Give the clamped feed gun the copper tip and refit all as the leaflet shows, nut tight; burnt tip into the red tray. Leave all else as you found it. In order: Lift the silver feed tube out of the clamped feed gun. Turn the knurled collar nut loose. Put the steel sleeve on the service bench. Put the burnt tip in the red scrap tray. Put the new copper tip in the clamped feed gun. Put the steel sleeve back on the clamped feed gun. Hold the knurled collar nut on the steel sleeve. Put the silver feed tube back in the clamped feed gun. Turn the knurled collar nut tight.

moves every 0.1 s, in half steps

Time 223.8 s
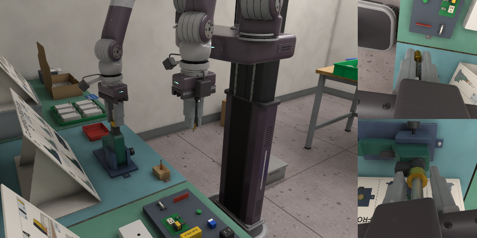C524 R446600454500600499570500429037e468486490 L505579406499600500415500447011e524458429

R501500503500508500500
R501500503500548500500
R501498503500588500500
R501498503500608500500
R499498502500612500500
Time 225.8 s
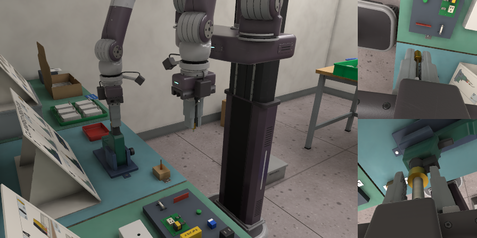C524 R446600454499600499466501594037e468486490 L505579406499600500415500447011e524458429

R501500503498612499500
R499498502498612499500
R501498503500612500500
R501498503500614500500
R501498503500612500500
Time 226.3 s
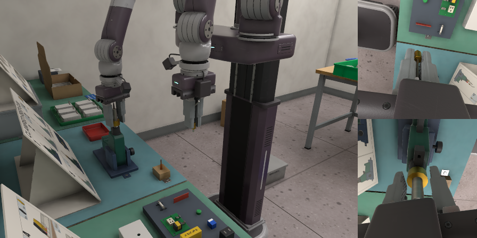C524 R446600454500600500573500569037e468486490 L505579406499600500415500447011e524458429

R499498502497610501500
R499498502497604501500
R501498503500566500500
hold
hold
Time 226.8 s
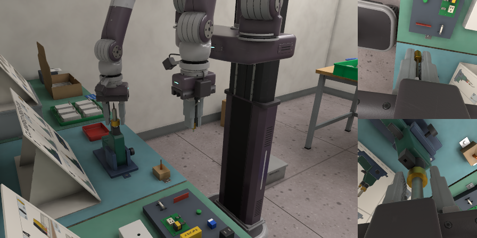C524 R446600454500600499600500505037e468486490 L505579406499600500415500447011e524458429

R501498503500500500464
hold
hold
hold
R501498504500492500500
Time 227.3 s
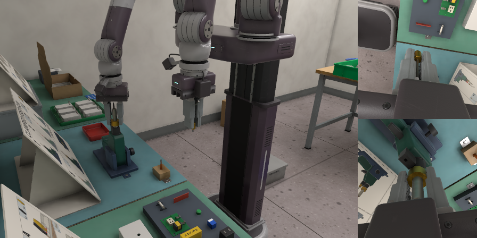C524 R446600454500600499600500504027e468486490 L505579406499600500415500447011e524458429

R501498504500452500500
R501498504500410500500
R501498504500392500500
R501498504500390500500
R501498504500388500500
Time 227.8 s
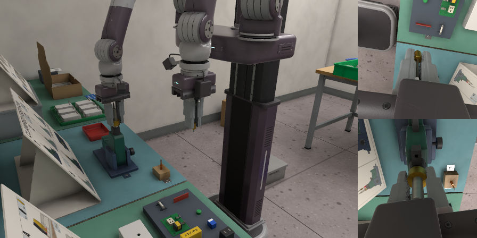C524 R446600454499600499570501572027e468486490 L505579406499600500415500447011e524458429

R501498503500388500500
R499498502500388500500
R499498502500388500500
R499498502500388500500
R499498502500388500500
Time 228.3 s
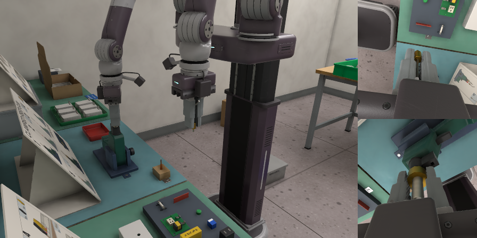C524 R446600454500600499473501596027e468486491 L505579406499600500415500447011e524458429

R499498502500388500500
R500498500500388500500
R500498500500388500500
R500498500499388502500
R500498500499388502500
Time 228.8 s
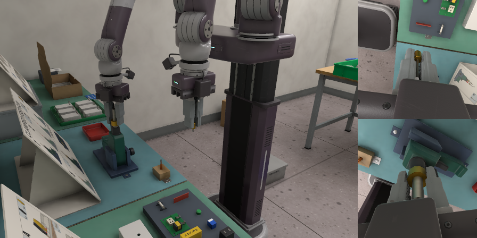C524 R446600455500600499403500525027e468486491 L505579407499600500415500447011e524458429

R500498500500386500500
R503498499500386500500
R503498499499388502500
R503498499499388502500
R503498499500388500500
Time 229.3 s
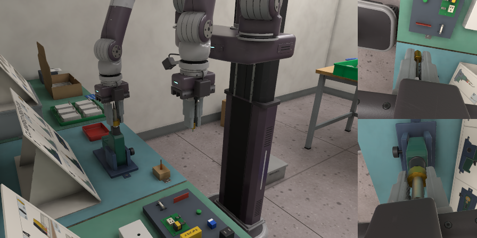C524 R445600454500600499430499428027e468486491 L505579407499600500415500447011e524458429

R504498499500388500500
R504498501500388500500
R504498501500388500500
R504498501500388500500
R504498501500388500500
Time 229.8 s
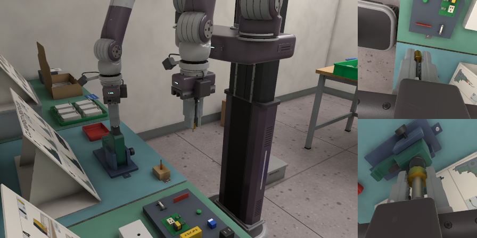C524 R445600454500600499527499404027e468486491 L505579406499600500415500447011e524458429

R504498501500396500500
R503498503500434500500
R503498503500476500500
hold
hold
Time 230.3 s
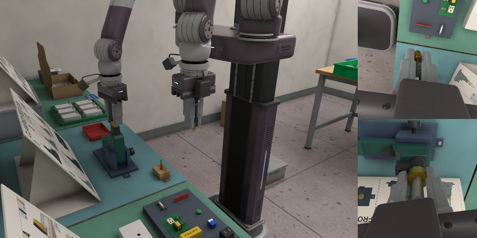C524 R445600454500600499570500429027e468486491 L505579406499600500415500447011e524458429

R503498503500500500510
hold
hold
hold
R501500503500508500500
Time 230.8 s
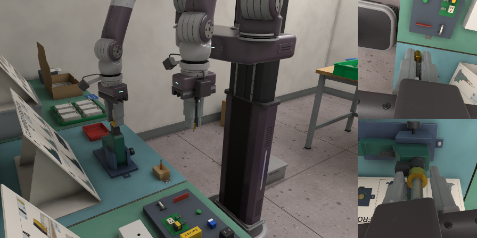C524 R446600454500600499570500429037e468486491 L505579406499600500415500447011e524458429

R501498503500546500500
R501498503500588500500
R501498503500608500500
R501498503500612500500
R501498503499612502500
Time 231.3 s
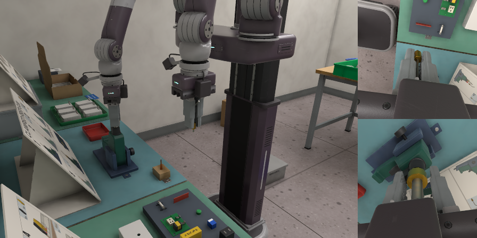C524 R446600454500600499513499401037e468486491 L505579406499600500415500447011e524458429

R499498502499612502500
R501498503498612499500
R501498504498612499500
R501498504500612500500
R499498502500612500500
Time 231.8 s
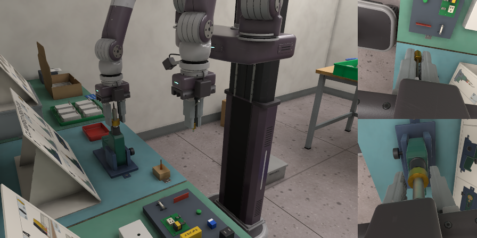C524 R446600454499600499415499448037e468486491 L505579406499600500415500447011e524458429

R499498502500612500500
R501498503500612500500
R501498503498612499500
R501498503498612499500
R501498503500612500500
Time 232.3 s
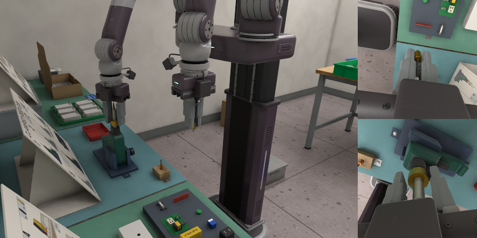C524 R446600454499600499412500548037e468486491 L505579406499600500415500447011e524458429

R501498503500612500500
R499498502498612499500
R499498502498612499500
R501498503500612500500
R501498503500612500500
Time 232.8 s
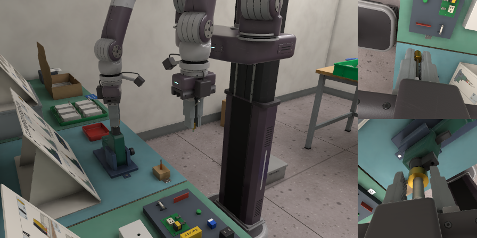C524 R446600454500600499487501599037e468486491 L505579406499600500415500447011e524458429

R501498503500612500500
R501498503498612499500
R501498503497612501500
R501498503500612500500
R501500503500612500500
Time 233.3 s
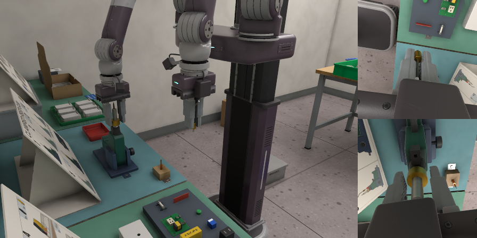C524 R446600454499600499579501561037e468486491 L505579406499600500415500447011e524458429

R499500502500604500500
R501498503500566500500
hold
hold
R501498504499500502464
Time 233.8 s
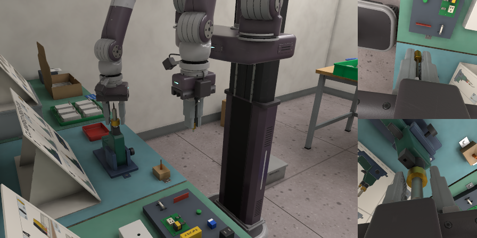C524 R446600454500600499600500505037e468487491 L505579406499600500415500447011e524458429

hold
hold
hold
R501498503500492500500
R501498503501454498500
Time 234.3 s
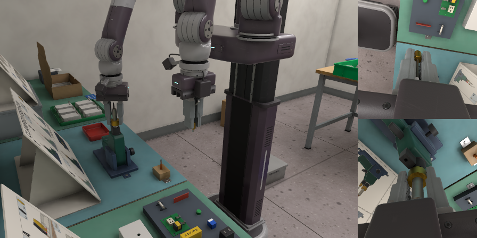C524 R446600454499600499600501506027e468486491 L505579406499600500415500447011e524458429

R501498503501414498500
R501498503500396500500
R501498503500394500500
R501498503500392500500
R501498503500392500500
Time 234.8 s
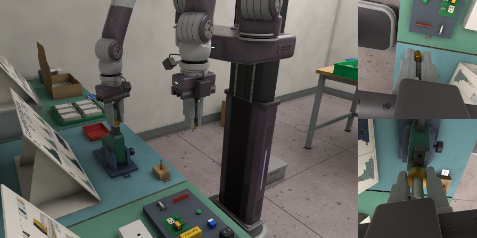C524 R446600454499600499564501576027e468486491 L505579406499600500415500447011e524458429

R501498503502392501500
R501498503502392501500
R501498503502392501500
R499498502502392501500
R499498502502392501500
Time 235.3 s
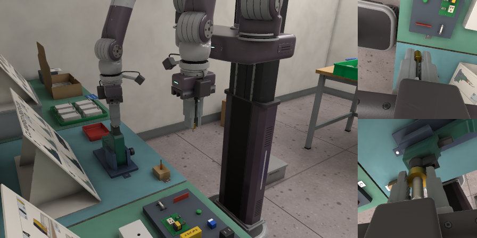C524 R446600454500600499469501595027e468486491 L505579406499600500415500447011e524458429

R499498502502394501500
R500498500502394501500
R500498500499392502500
R502498501499392502500
R502498501499392502500
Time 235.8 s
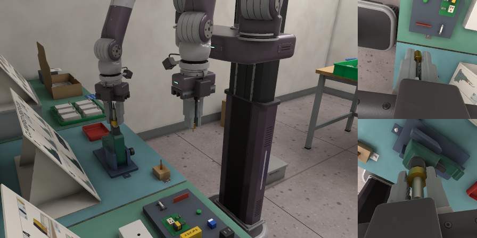C524 R446599454500600499401500516027e468486491 L505579406499600500415500447011e524458429

R502498501499392502500
R502498501499392502500
R502498501499392502500
R502498501500400500500
R502496501500436500500
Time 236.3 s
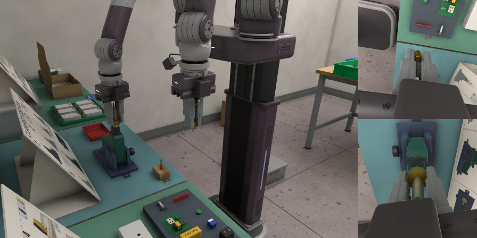C524 R446599454499600499432499426027e468486491 L505579406499600500415500447011e524458429

R502494501
hold
R504496501500500500500
hold
hold
R502500501
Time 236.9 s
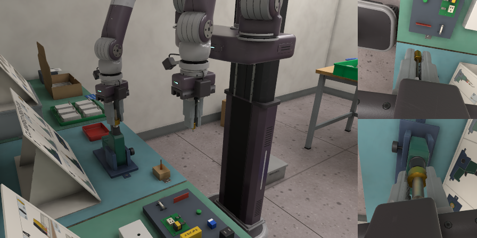C524 R446599454499600499440499420027e468486491 L505579406499600500415500447011e524458429

R502502501498500499510
R502502501498500499508
R501498503500502500500
R501486504
R501476504
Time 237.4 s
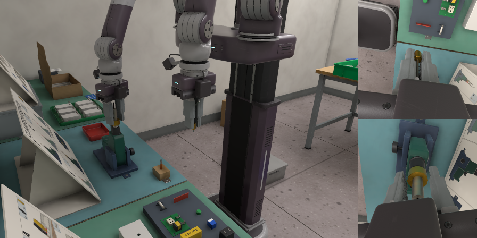C524 R446598454499600499440499420035e468485491 L505579406499600500415500447011e524458429

R501472504
R501472503
R501482503
hold
hold
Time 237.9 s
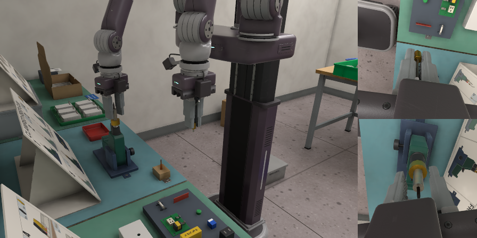C524 R446593454499600499440499420035e469481492 L505579406499600500415500447011e524458429

R501498503500500500465
hold
hold
hold
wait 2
R501486503
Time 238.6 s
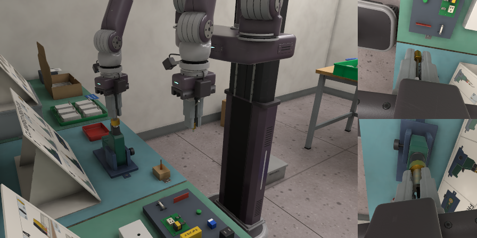C524 R446593454499600499440499420013e469481492 L505579406499600500415500447011e524458429

R501470503
R501446503
R501428504
R501418504
R502420505
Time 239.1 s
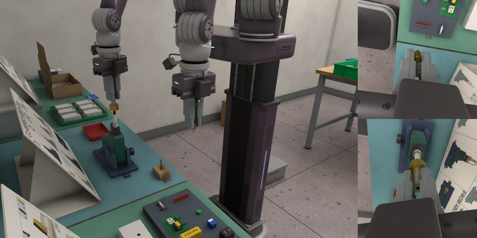C524 R446577454499600499440498420013e472471496 L505579406499600500415500447011e524458429

R505438504501504498500
R508460503501510498500
R513480505500520500500
R519494507500530500500
R521500507500536500500
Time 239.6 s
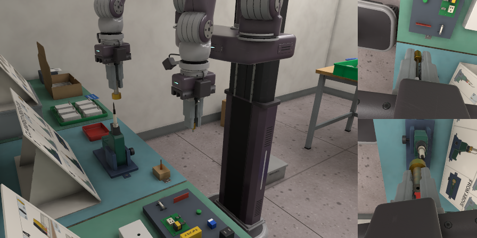C524 R449570455499600499427499432013e475464499 L505579406499600500415500447011e524458429

R523504508500536500500
R525510507500526500500
R529518508500516500500
R535538510500508500500
R544560513
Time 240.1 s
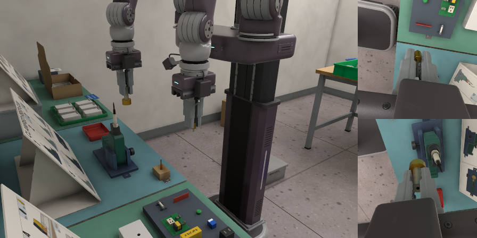C524 R456575456499600499416499446013e478465497 L505579406499600500415500447011e524458429

R554574515
R560580516
R558584516
R554588516
R542592512
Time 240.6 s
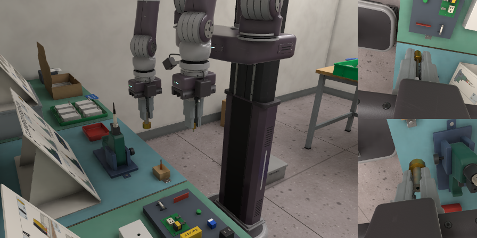C524 R472600460499600500416499446013e482478490 L505579406499600500415500447011e524458429

R531598509
R517602506
R508600503
R502594501
R499584502
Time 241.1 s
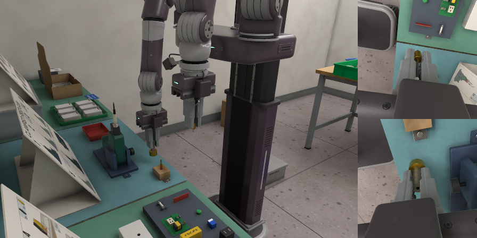C524 R475627461500600500416500446013e483502484 L505579406499600500415500447011e524458429

R499562502
R499540502
R500526500498500499500
R499520502
R499510502
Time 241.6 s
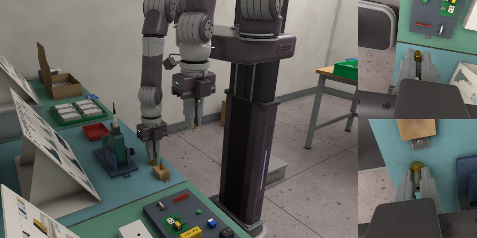C524 R475637461500600499416500446013e482513483 L505579406499600500415500447011e524458429

hold
hold
R501500503
R501498503500500500515
hold
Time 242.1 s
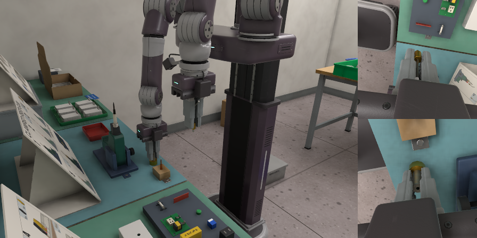C524 R475637461500600499416499446026e482513483 L505579406499600500415500447011e524458429

hold
hold
R499496502
R499486502
R501470503
R501446503
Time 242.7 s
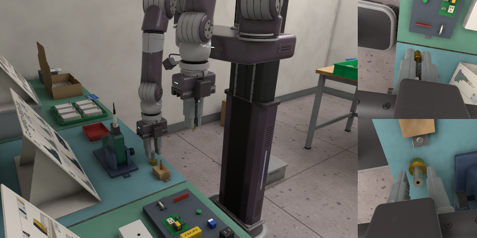C524 R475632461500600499416499446028e482510483 L505579406499600500415500447011e524458429

R499422502
R497404501
R491398497
R477402486
R462408474
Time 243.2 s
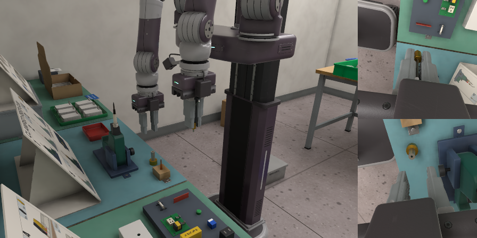C524 R471607458499600499416499446028e482488486 L505579406499600500415500447011e524458429

R447416463
R439424456
R435430454
R437438461
R444452485
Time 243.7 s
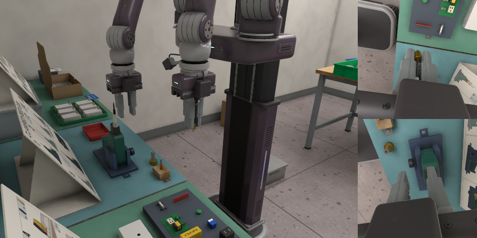C524 R455589447500600499416500446028e476479489 L505579406499600500415500447011e524458429

R450470510
R457490532
R463506545
R477516535
R490520516
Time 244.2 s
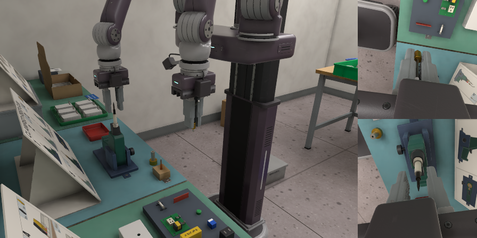C524 R446588454500600499416499446028e470478493 L505579407499600500415500447011e524458429

R500516506
hold
hold
hold
R501498503500500500472
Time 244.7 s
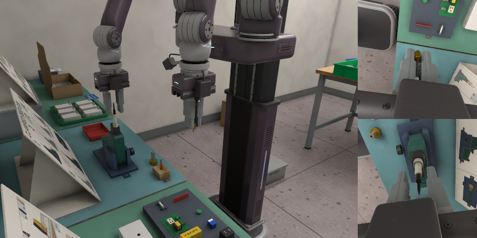C524 R446591454500600499416499446026e470479493 L505579406499600500415500447011e524458429

hold
R499498502
hold
hold
hold
R501486503
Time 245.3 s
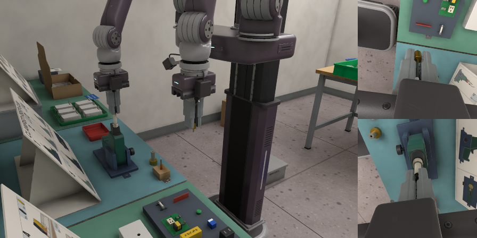C524 R446591454500600500416500446006e469480493 L505579406499600500415500447011e524458429

R501474503
R501460504
R499456508
R492472518503500503500
R484500533509500505500
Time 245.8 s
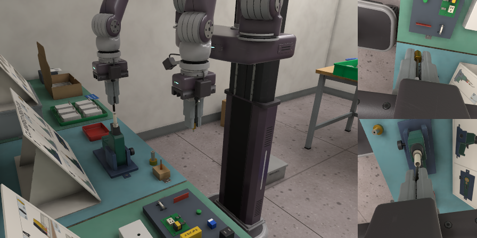C524 R445582456499600500416499446006e471473496 L505579406499600500415500447011e524458429

R473526552514500509500
R462542567518500510500
R457548576519500513500
R457552582520502515500
R456552584522500516500
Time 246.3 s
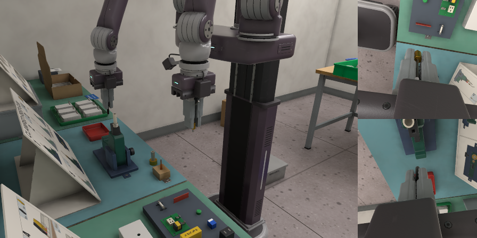C524 R435593473490598515415500447006e465480497 L505579406499600500415500447011e524458429

R454552584522500516500
R454552584522500516500
R454552584522500516500
R455552582522500516500
R457550582522500516500
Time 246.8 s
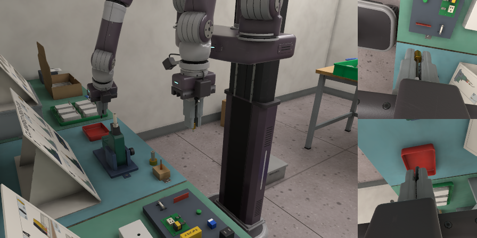C524 R423608495478591535415500447006e458494499 L505579406499600500415500447011e524458429

R457550582522500516500
R457550580522500516500
R459546575520498515500
R464540566517498512500
R475530548512500508500
